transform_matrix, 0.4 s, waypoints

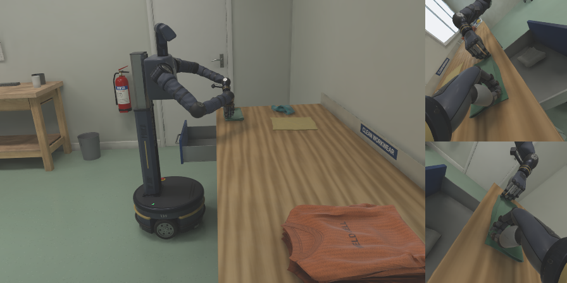R 454 4 826, -1 19 -98, -3 98 19, 0, tips 16 43 123, 22 57 126, 4 55 125, -12 50 122, -28 52 109. L 443 231 826, 0 -18 -98, -3 98 -18, 0, tips 16 -47 121, 21 -56 124, 4 -55 125, -12 -52 122, -27 -55 110. Base. Camera 479 -2319 1490, -5 94 -34, 100 4 -4
right matrix: -1.000 -0.027 -0.009 0.454 -0.028 0.981 0.190 0.004 0.004 0.190 -0.982 0.826; gripper: 0.000; thumb: 0.016 0.043 0.123; index: 0.022 0.057 0.126; middle: 0.004 0.055 0.125; ring: -0.012 0.050 0.122; little: -0.028 0.052 0.109
left matrix: -1.000 -0.030 0.005 0.443 -0.030 0.983 -0.183 0.231 0.001 -0.183 -0.983 0.826; gripper: 0.000; thumb: 0.016 -0.047 0.121; index: 0.021 -0.056 0.124; middle: 0.004 -0.055 0.125; ring: -0.012 -0.052 0.122; little: -0.027 -0.055 0.110
base: 0.000 0.000 0.000

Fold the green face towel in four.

right matrix: -1.000 -0.029 -0.010 0.452 -0.030 0.980 0.195 0.004 0.004 0.195 -0.981 0.826; thumb: 0.017 0.055 0.118; index: 0.021 0.048 0.122; middle: 0.004 0.051 0.123; ring: -0.012 0.051 0.122
left matrix: -1.000 -0.030 0.006 0.439 -0.031 0.981 -0.193 0.232 0.000 -0.193 -0.981 0.825; thumb: 0.017 -0.054 0.118; index: 0.021 -0.051 0.123; middle: 0.004 -0.053 0.123
